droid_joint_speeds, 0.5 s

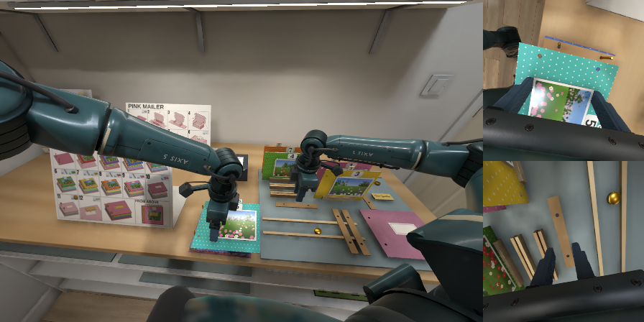R joints 84 73 -95 111 -95 81 -27, 402 -349 72, -1 0 -100, -91 41 1, 29. L joints 116 -11 -125 91 -65 63 152, 387 -56 91, 7 16 -98, 91 -41 0, 94. Torso joints 370. Base. Camera 111 -30 511, 75 -27 -61, -34 -94 0

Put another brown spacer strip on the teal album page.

[-0.05, 0.00, -0.02, -0.01, -0.05, -0.06, -0.02, 0.74, 0.00, 0.00, 0.00, 0.00, 0.00, 0.00, 0.00, 0.24, 0.000, 0.000, 0.000, 0.000]
